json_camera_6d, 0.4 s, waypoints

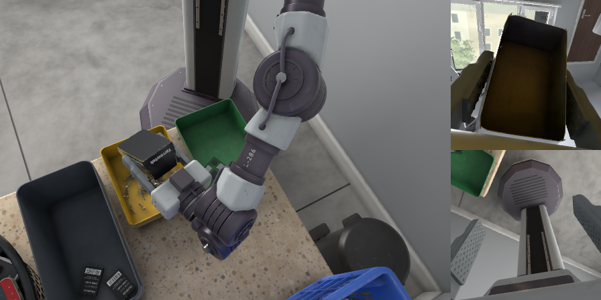R -166 -290 533, -7 41 91, -95 -31 6, 104. L -162 -2 659, -70 -67 25, -69 55 -47, 71. Camera 774, 8 -41 -91
{"right": {"position": [-0.166, -0.290, 0.533], "rotation": [-0.302, 0.859, -0.414, -0.950, -0.305, 0.061], "gripper": 0.104}, "left": {"position": [-0.162, -0.002, 0.659], "rotation": [-0.179, 0.499, 0.848, -0.693, 0.548, -0.468], "gripper": 0.071}}

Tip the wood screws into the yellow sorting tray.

{"right": {"position": [-0.166, -0.290, 0.533], "rotation": [-0.302, 0.858, -0.415, -0.950, -0.305, 0.061], "gripper": 0.104}, "left": {"position": [-0.161, 0.000, 0.651], "rotation": [-0.127, 0.370, 0.920, -0.673, 0.649, -0.354], "gripper": 0.066}}
